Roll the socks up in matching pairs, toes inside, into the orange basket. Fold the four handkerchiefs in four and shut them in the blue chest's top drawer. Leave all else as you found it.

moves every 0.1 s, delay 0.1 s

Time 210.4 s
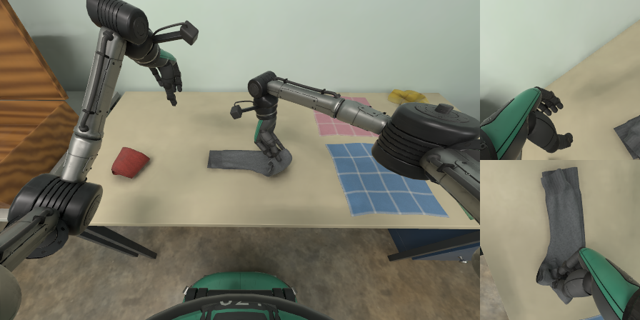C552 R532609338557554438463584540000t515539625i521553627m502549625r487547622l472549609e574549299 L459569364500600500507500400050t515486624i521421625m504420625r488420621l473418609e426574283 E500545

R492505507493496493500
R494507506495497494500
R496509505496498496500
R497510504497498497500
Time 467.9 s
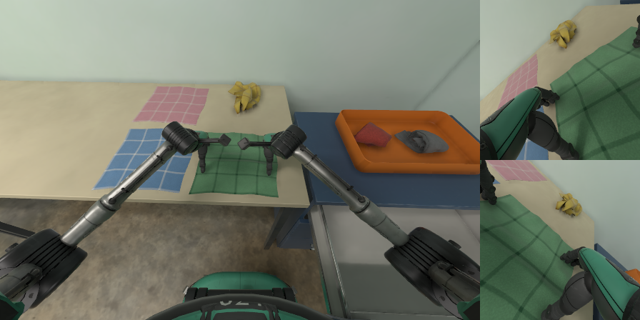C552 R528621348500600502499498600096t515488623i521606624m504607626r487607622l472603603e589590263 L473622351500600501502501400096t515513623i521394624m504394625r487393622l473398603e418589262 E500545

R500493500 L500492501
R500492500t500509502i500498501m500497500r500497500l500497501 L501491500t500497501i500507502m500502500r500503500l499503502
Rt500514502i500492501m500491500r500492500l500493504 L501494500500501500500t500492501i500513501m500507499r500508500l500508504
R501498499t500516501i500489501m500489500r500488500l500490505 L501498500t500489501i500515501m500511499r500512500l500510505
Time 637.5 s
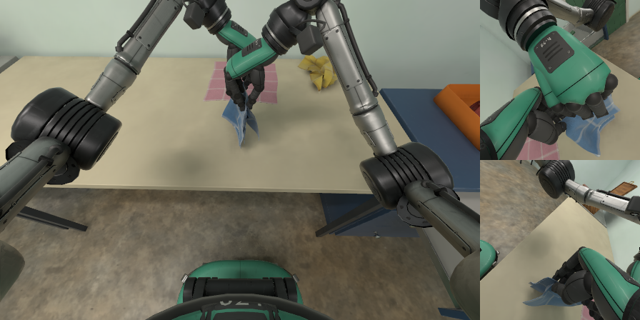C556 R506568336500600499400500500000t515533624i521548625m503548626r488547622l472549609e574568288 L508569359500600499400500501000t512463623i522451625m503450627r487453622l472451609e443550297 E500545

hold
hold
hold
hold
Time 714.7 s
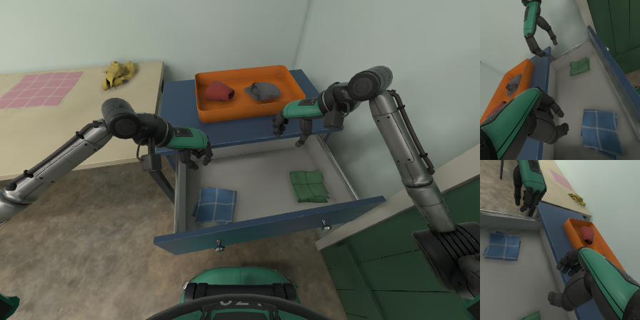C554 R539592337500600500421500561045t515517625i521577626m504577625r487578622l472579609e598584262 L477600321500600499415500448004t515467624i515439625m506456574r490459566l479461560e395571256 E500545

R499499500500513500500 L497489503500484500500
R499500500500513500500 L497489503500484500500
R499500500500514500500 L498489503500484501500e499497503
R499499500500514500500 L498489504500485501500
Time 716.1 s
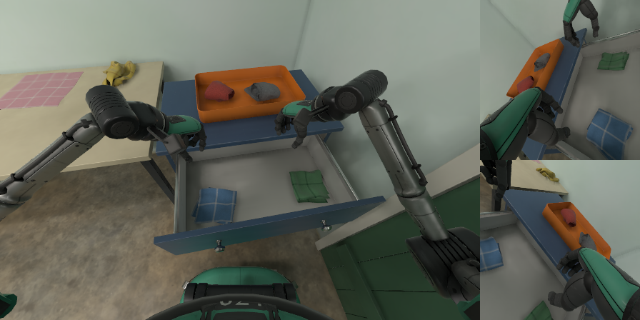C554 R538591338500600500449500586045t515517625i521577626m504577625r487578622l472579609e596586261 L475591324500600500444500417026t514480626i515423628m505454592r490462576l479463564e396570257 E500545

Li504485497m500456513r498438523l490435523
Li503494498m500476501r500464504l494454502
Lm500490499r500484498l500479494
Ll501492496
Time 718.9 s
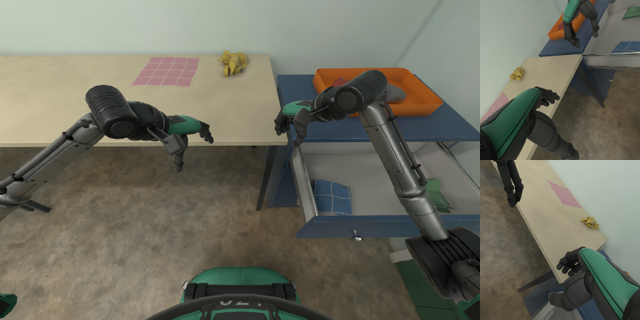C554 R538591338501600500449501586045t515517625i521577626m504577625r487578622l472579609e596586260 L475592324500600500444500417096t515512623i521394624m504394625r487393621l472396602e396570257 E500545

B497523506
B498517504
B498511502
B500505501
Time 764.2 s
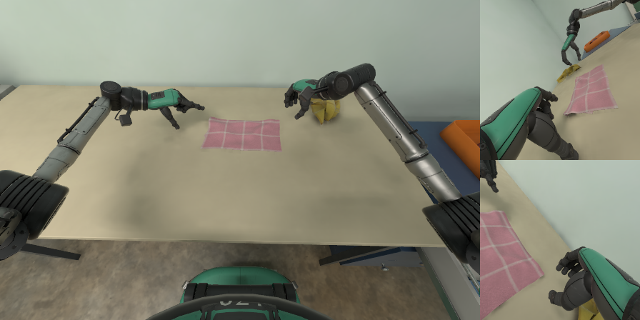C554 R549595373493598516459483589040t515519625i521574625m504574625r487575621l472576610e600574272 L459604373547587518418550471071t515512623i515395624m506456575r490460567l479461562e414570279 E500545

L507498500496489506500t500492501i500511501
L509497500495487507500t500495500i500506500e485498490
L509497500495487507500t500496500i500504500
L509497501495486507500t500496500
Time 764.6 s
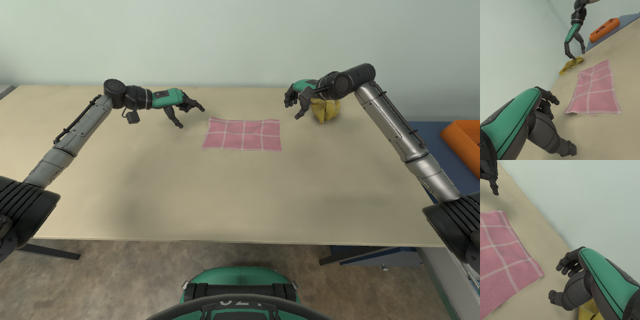C554 R549595373493598516459483589040t515519625i521574625m504574625r487575621l472576610e600574272 L462604374538591518420542458056t515502625i515406625m506456575r490460566l478461560e410570276 E500545

L509497501495486507500t500496501i500506501m500500499
L509497501495486507500t501488501i501514501m500500497r500499498l501500498
L509497500495487507500t500498500i500501500m500500499r500499500l501500500
L510497500495487507500t500492500i500506500m500500499r500500499l500500499
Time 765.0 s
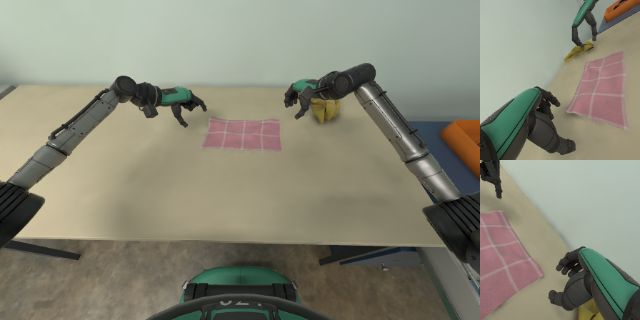C554 R549595373493598516459483589040t515519625i521574625m504574625r487575621l472576610e600574272 L465603374525595517426530439046t515496625i515413626m506456574r490460565l479461559e407567274 E500545

L509497501495486507500t500506499i500492499m500500502r500500501l500500501
L509497502495486507500t500505499i500494499
L509498502495487506500t500501499i500499499
L509502501495488505500t500496500i500505500m500500499
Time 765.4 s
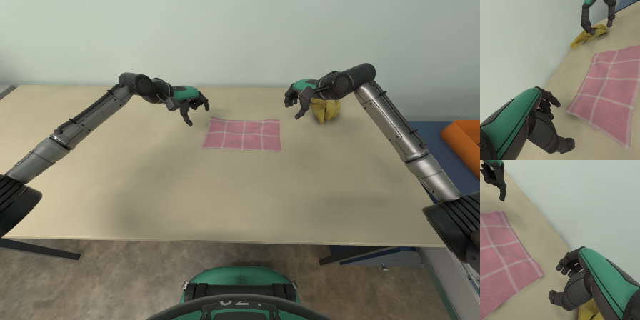C554 R549595373493598516459483589040t515519625i521574625m504574625r487575621l472576610e600574272 L468602374513598514436519426045t515494625i515412626m506456574r490460565l479461559e407565277 E500545

L508505501496490503500t501481499i501519499m500500497r500500498l500500498
L507508501496491503500t500495500i500505500m500501500r499500500l500501500
L507509501496491503500t500504500i500495500m500500501r500500501
L508509501496491502500i499490500l500500501
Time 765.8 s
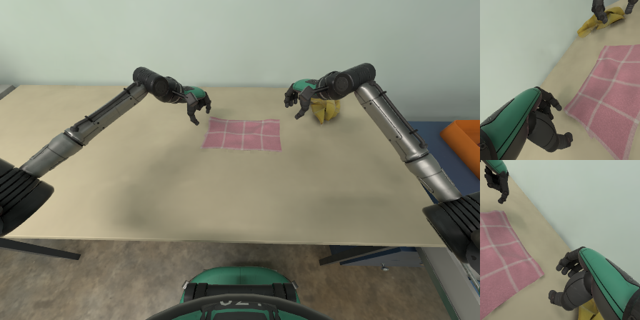C554 R549595373493598516459483589040t515519625i521574625m504574625r487575621l472576610e600574272 L471603375506599509448510415031t516485624i516423625m506456573r490460565l479461559e411565280 E500545

L508508501496491502500r500500501
L507508501496490503500
L507507500496491502500
L505504500498495501500
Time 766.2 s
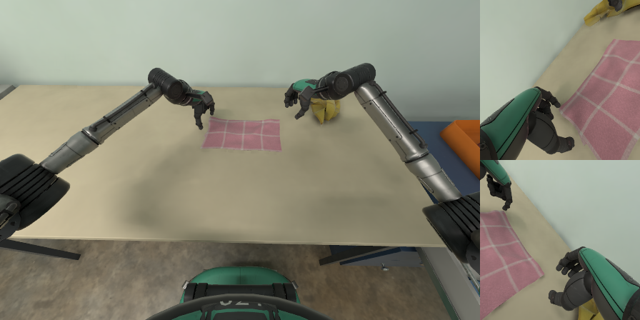C554 R549595373493598516459483589040t515519625i521574625m504574625r487575621l472576610e600574272 L474608375501600502462502408043t515493625i515413625m506456574r490460566l478461560e416565283 E500545

hold
hold
L500500500
L500503500
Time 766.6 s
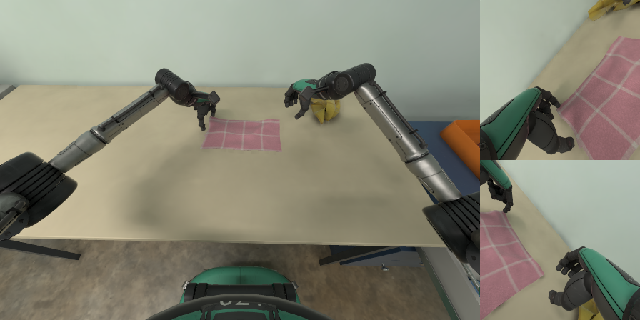C554 R549595373493598516459483589040t515519625i521574625m504574625r487575621l472576610e601574272 L476609375500600500466500406043t515493625i515413625m506456574r490460566l478461560e418566284 E500545

L500506500
L501508500e500499500
L501507500
L500507500
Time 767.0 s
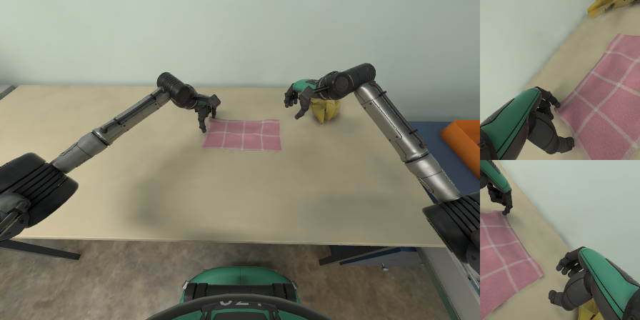C554 R549595373493598516459483589040t515519625i521574625m504574625r487575621l472576610e600574272 L476612376500600500466500406043t515493625i515413625m506456574r490460566l478461560e418566284 E500545

L500507500
L500504500
hold
L500501499500500501500
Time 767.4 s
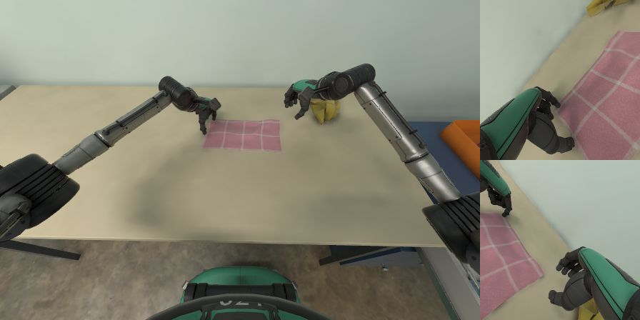C554 R549595373493598516459483589040t515519625i521574625m504574625r487575621l472576610e600574272 L476614376500600500466500406043t515493625i515413625m506456574r490460566l478461560e418567284 E500545

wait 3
L500502500
L500503500
hold
L500504500499500500500i501500501
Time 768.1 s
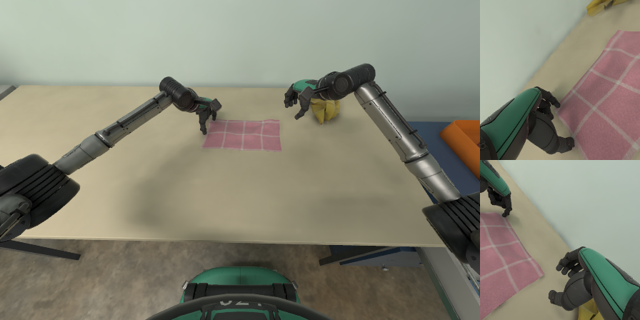C554 R549595373493598516459482589040t515519625i521574625m504574625r487575621l472576610e600574272 L476614376500600501466501406043t515493625i515413625m506456574r490460566l478461560e418567284 E500545

hold
hold
L500505499i501499500
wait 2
L500505499499500500500i501499500
L500506499501500500500
L500506499502500499500
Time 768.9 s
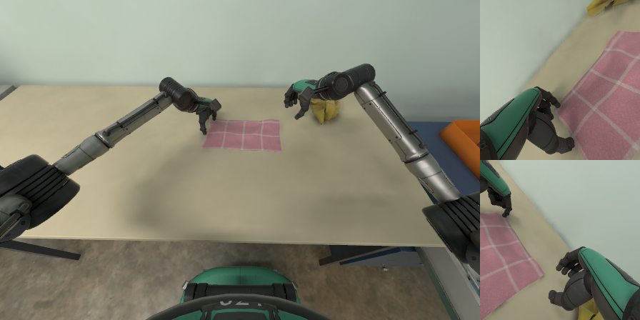C554 R549595373493598516459482589040t515519625i521574625m504574625r487575621l472576610e600574272 L476614376500600501466501406043t515493624i515413625m506456574r490460566l478461560e418567284 E500545

L500505499
hold
Li499500500
L499505499
hold
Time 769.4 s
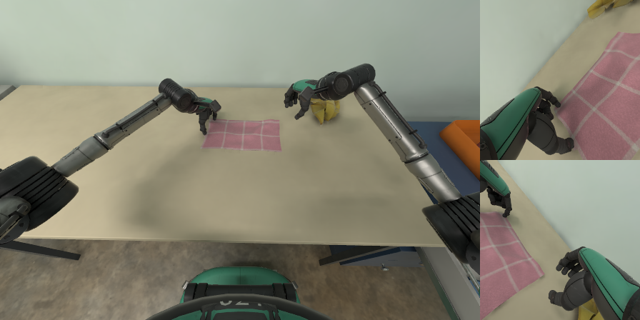C554 R548595373493598516459482589040t515519625i521574625m504574625r487575621l472576610e600574272 L476614376501600503466503406044t514493624i515413625m506456574r490460566l478461560e417567283 E500545

Lt502499500
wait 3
L500505500500500501500
Lt502500500
L500506500500500500500
hold
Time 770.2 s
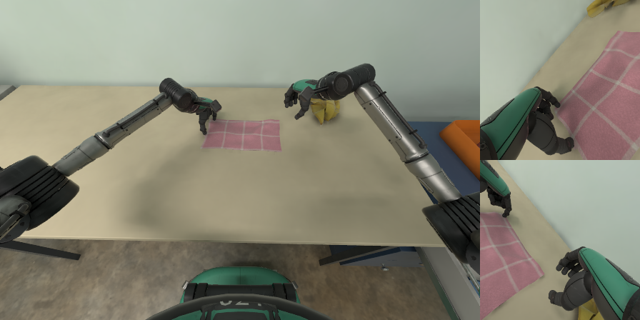C554 R549595373493598516459482589040t515519625i521574625m504574625r487575621l472576610e600574272 L476614376500600502466502406044t514493624i515413625m506456574r490460566l478461560e418567283 E500545

Li500501500
Lt503499501
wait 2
L499506499t503505500i501494500
L499506498t503512500i501487500
L499506497t503518498i501482498
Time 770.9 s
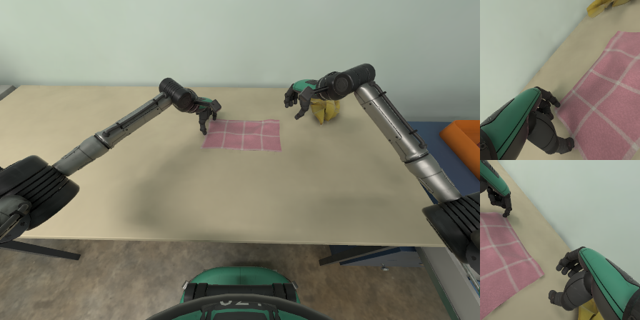C554 R549595373493598516459482589040t515519625i521574625m504574625r487575621l472576610e600574272 L476614376500600502466502406046t515494624i515410626m506456574r490460566l478461560e418567283 E500545

L499506497t502517498i500487498
L498505497t501510498i500497500
L498504497i499503501
L498505497t500500499
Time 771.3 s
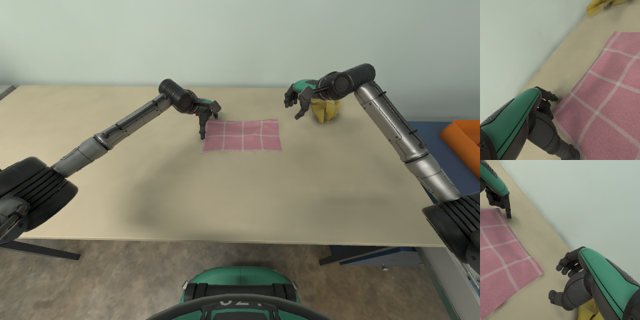C554 R548595373493598516459482589040t515519625i521574625m504574625r487575621l472576610e600574272 L476614375500600502466502406072t517512623i516394624m506456574r490460566l478461560e417567283 E500545

L498505497t500498500
L498505497t500497501
L498506497t502496501
Lt502496502
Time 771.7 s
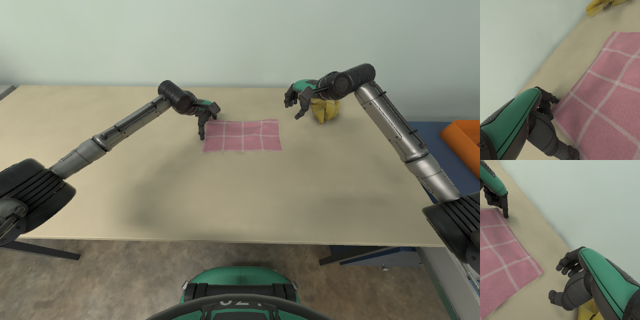C554 R548595373493598516459482589040t515519625i521574625m504574625r487575621l472576610e600574272 L476614374500600502466502406068t517511623i515399625m506456574r490460566l478461560e416568282 E500545

L498507497t502495502
Lt501495501
L498507497t501495501
L498507497
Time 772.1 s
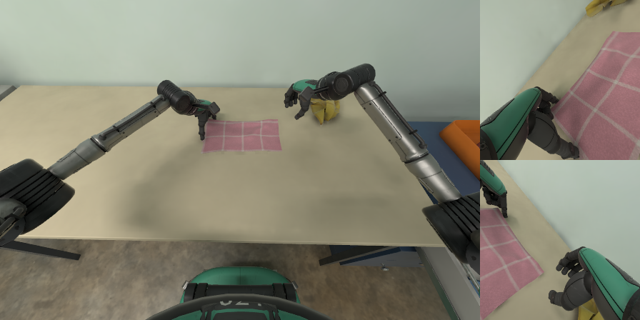C554 R549595373493598516459482589040t515519625i521574625m504574625r487575621l472576610e600574272 L475614374500600501466501406064t517508624i515400625m506456574r490460566l478461560e416568282 E500545

L499506497
L499507497
Lt500498500
Li500499500
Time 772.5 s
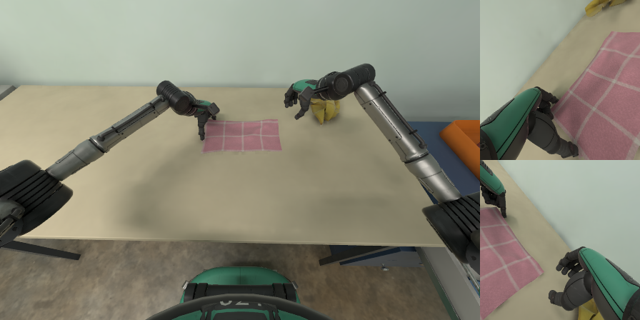C554 R548595373493598516459482589040t515519625i521574625m504574625r487575621l472576610e600574272 L475614373500600501466501406061t517505624i515400625m506456574r490460566l478461560e415568281 E500545

hold
hold
L499501499t500497501i500502500
L499495499
L499489500t500498501
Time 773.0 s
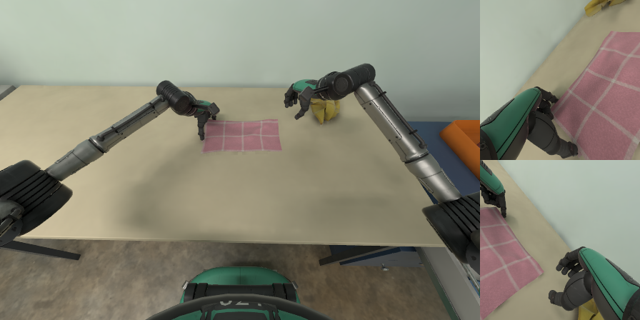C554 R548595373493598516459483589040t515519625i521574625m504574625r487575621l472576610e600574272 L475614372500600501466501406060t517503624i515401625m506456574r490460566l478461560e415568281 E500545

L499486500t499495501i500502500
L499490499t498492500i500508500
L500496497t498491499i500512500
L500500497t499492499i500511500
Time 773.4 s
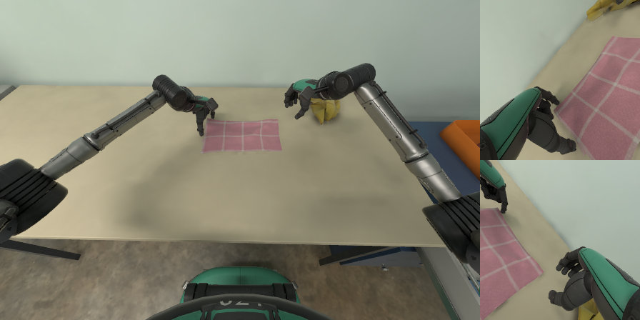C554 R549595373493598516459482589040t515519625i521574625m504574625r487575621l472576610e600574272 L475610372500600502466502406049t515496625i515407626m506456574r490460566l478461560e414567281 E500545

L499501497i500507500
L499500497t501475497i502525497m500500497r500500497l501500498
L499499497499500500500t500498500i500502500m500501500r500500499l501500500
L499499497m500500501r500500501
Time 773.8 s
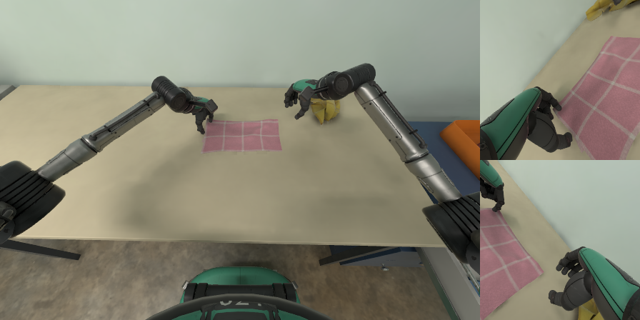C554 R549595373493598516459483589040t515519625i521574625m504574625r487575621l472576610e600574272 L474610371500600502466502406030t515485624i515422625m506456573r490460565l479461559e413567280 E500545

R500500500 L499500497l500500501
L499500496i500497500
L499500496
L500500497
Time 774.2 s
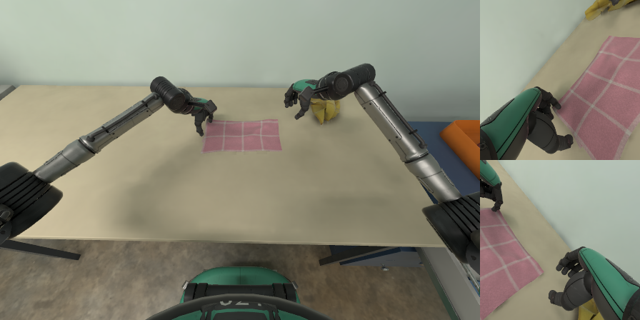C554 R549595373493598516459483589040t515519625i521574625m504574625r487575621l472576610e600574272 L474610369500600501466501406036t515488624i515418626m506456574r490460566l479461560e412567280 E500545

L500500497
hold
hold
hold
L500500501499499500500t500505500i500495500
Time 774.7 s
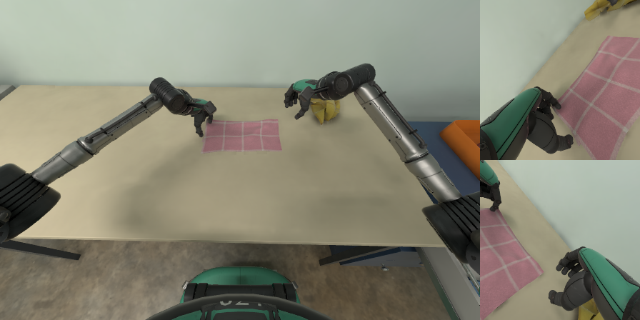C554 R549595373493598516459483589040t515519625i521574625m504574625r487575621l472576610e600574272 L474610368500600502466502406036t515489624i515418626m506456574r490460566l479461560e411567279 E500545

L501501501499498500500i500494500
L501502501499498500500
L501502501499498501500
L500502502500497501500
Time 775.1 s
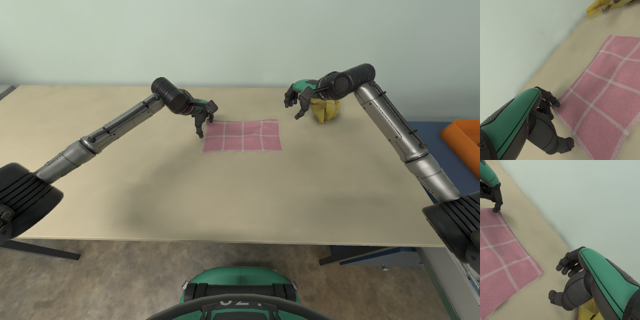C554 R549595373493598516459483589040t515519625i521574625m504574625r487575621l472576610e600574272 L474611369500600500468500405044t515493624i515412626m506456574r490460566l479461560e412567279 E500545

L500502502500497500500
L500503501
L500504500
L500506500
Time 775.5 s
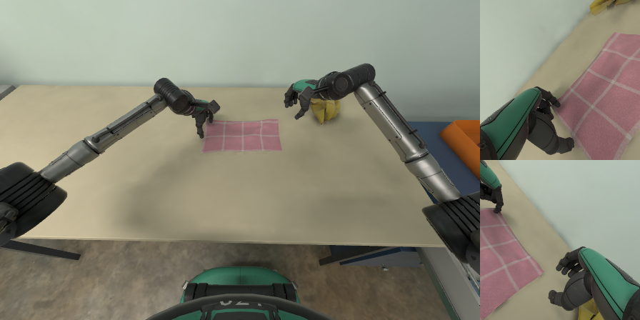C554 R549595373493598516459483589040t515519625i521574625m504574625r487575621l472576610e600574272 L474612369500600500471500404044t515493624i515412626m506456574r490460566l479461560e413568280 E500545

L501506500
L501504499
hold
hold
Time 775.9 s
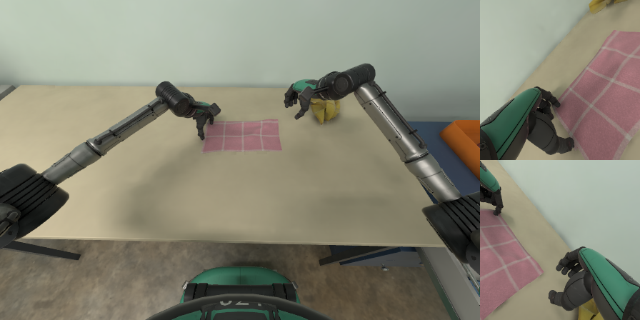C554 R549595373493598516459483589040t515519625i521574625m504574625r487575621l472576610e600574272 L474614369500600500471500404044t515493624i515412625m506456574r490460566l479461560e414568280 E500545

Li500501500
L500501500
L500503500
L500505500
L499506500
L499507499
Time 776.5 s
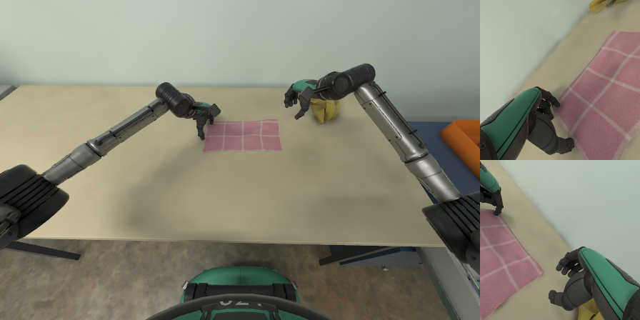C554 R549595373493598516459482589040t515519625i521574625m504574625r487575621l472576610e600574272 L474614370500600501471501404044t515494624i514412625m506456574r490460566l479461560e414569280 E500545

L499508499i501501500
L499508500498500501500
L499509500t501501500
hold
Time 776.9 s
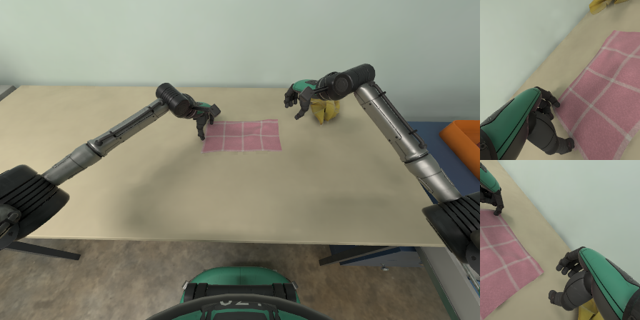C554 R549595373493598516459482589040t515519625i521574625m504574625r487575621l472576610e600574272 L474614370500600501471501404045t515494624i515412625m506456574r490460566l479461560e414569280 E500545

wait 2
Lt501499500i501501501
Lt500501500i501499501
Lt500499500i501500501
Lt501503501i502496501
L499510499t501503500
Lt501503500i502495500
Lt500504500i501494500
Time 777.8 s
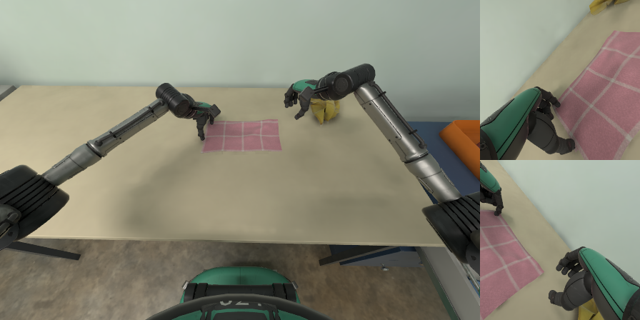C554 R548595373493598516459482589040t515519625i521574625m504574625r487575621l472576610e600574272 L474614370500600502471502404048t515496625i515411626m506456574r490460566l479461560e414569280 E500545

Lt500504500
L499509499t500504500i500494500
Lt501505499i501494499
Li501495499
Lt500496500i500501500m500500499r500500499
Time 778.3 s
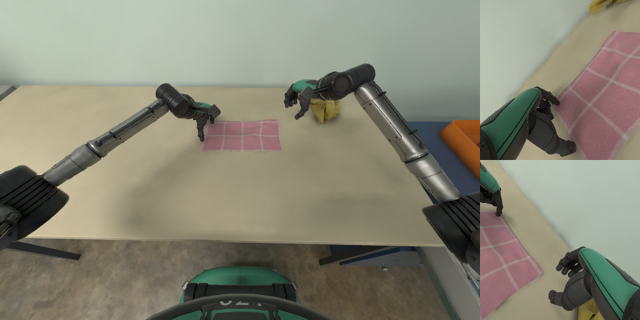C554 R548595373493598516459482589040t515519625i521574625m504574625r487575621l472576610e600574272 L474614370500600502471502404053t515500625i515407626m506456574r490460566l479461560e414569280 E500545

Lt500488501i500509501m500500497r500500497l500500497
Lt500487501i500510501l501500497
L499509500t500492501i500507501m500500497r500500497
Lt500497500i500504500m500500497r500500497l501499497
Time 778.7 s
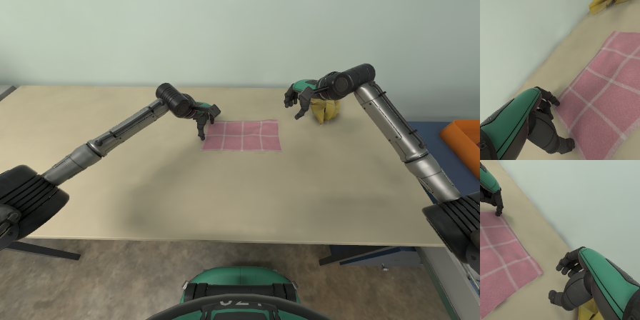C554 R548595373493598516459482589040t515519625i521574625m504574625r487575621l472576610e600574272 L474614370500600501471501404047t515495625i515408626m506456572r490460564l479461558e414569280 E500545

Ll500500498
Lt501501500i501502500m500501500r500499500l501500500
Lt501505500i501499500m500500503r500500502l500500502
Lt500508500i500497500m500500505l500500504
Lt500508500i500496500r500500502
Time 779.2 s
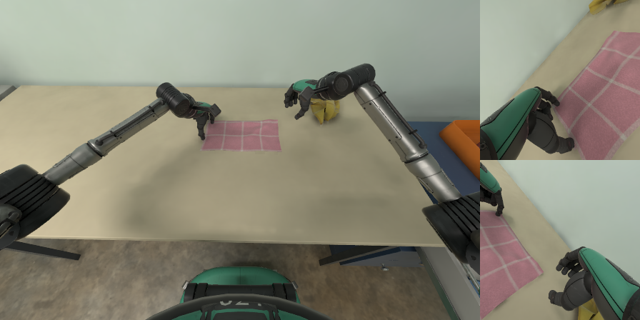C554 R548595373493598516459482589040t515519625i521574625m504574625r487575621l472576610e600574272 L475614370500600501471501404046t515494625i515408625m506457570r490460562l479461556e414569280 E500545

Lt500507499r500500502
Lt501506499i501495500r500500502
Lt501506499i501494499r500500502
Lt501506499i501493499
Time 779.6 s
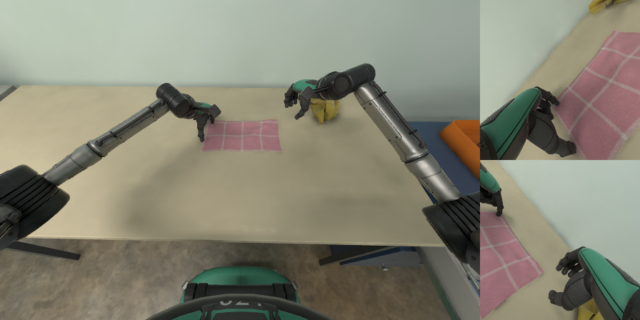C554 R549595373493598516459482589040t515519625i521574625m504574625r487575621l472576610e600574272 L475614370500600501471502404056t515502624i514406626m506456574r490460565l479461559e414569280 E500545

Li501493499
L499509500t500505500i501492499
Lt500504500
L499510500
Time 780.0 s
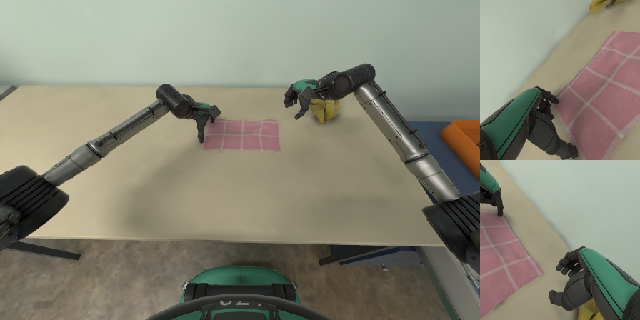C554 R549595373493598516459482589040t515519625i521574625m504574625r487575621l472576610e600574272 L475614370500600502471502404063t515506624i515401625m506456574r490460566l479461559e414569280 E500545

Lt500504499
L498510499t500497501i501504501r500500499
Lt500489502i501512502m500500497r500500497l500500498
Lt500481502i501519503
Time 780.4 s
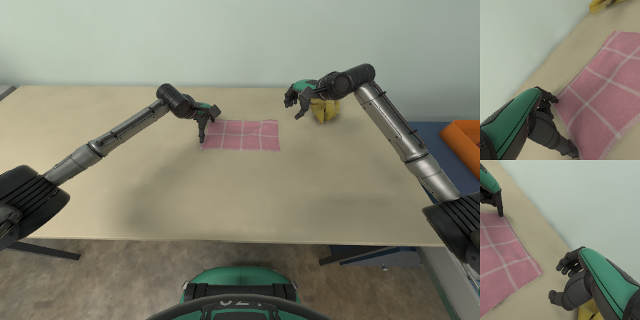C554 R549595373493598516459482589040t515519625i521574625m504574625r487575621l472576610e600574272 L475614370500600501471501404063t515506625i515399625m506456574r490460566l479461559e414569280 E500545

L498509499i501519503
L498505499t501491501i501510502
L497502499t500505500i500497500m500500502r500500502l500500501
L497497499t500514498i500490498m500500503l500500502
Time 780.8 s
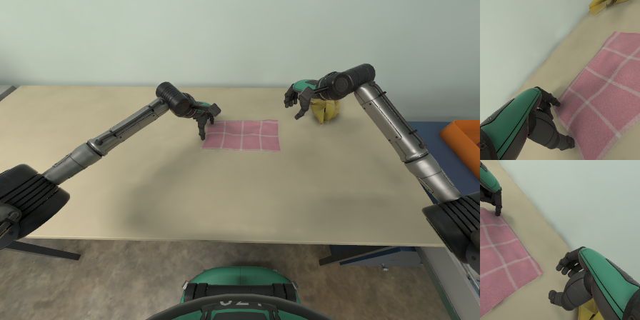C554 R548595373493598516459482589040t515519625i521574625m504574625r487575621l472576610e600574272 L474613370500600501471501404046t515493627i515409627m506456571r490460563l479461557e414569280 E500545

L497492499t500514497i500490497
L499488500t500508498i500492498r500500501
L499488500500501499500t500500499i500499499
L496492500502506498500t500492500i500506500
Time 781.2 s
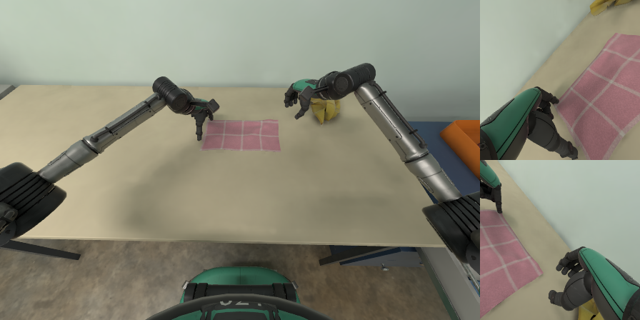C554 R549595373493598516459482589040t515519625i521574625m504574625r487575621l472576610e600574272 L474610369500600500471500404065t515508624i515400625m506456574r490460566l479461559e413568280 E500545

L493496499504511496500t500488500i500509500
L491499498505514494500t500488500i500505499
L491499497505514494500t500488500i500502498
L492498498505514494500t500490500i500506499
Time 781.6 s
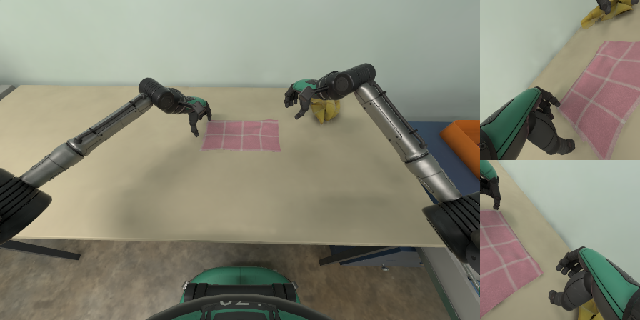C554 R549595373493598516459483589040t515519625i521574625m504574625r487575621l472576610e601574272 L471608369506600505456507410046t515494624i515410626m506456574r490460566l479461559e409567277 E500545

L493498498505514494500t500496500i500510500
L492498499505513494500t500497500i500504500
L492499498505513494500t500498500i500504500
L491499498505514494500t500497500i500504500
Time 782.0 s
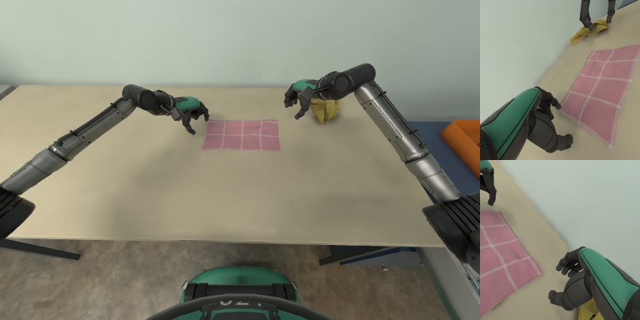C554 R549595373493598516459483589040t515519625i521574625m504574625r487575621l472576610e600574272 L468608369516598510440518422035t515487624i515417626m506456574r490460566l479461559e404567273 E500545

L492498499505514494500t501485498i501517498m500500497r500499498l500500498
L492499499505514495500t500499500i500502500m500501500r499500500l501500500
L492499498505514495500t500504500i500496500m500500501l500500501
L492498498505514494500
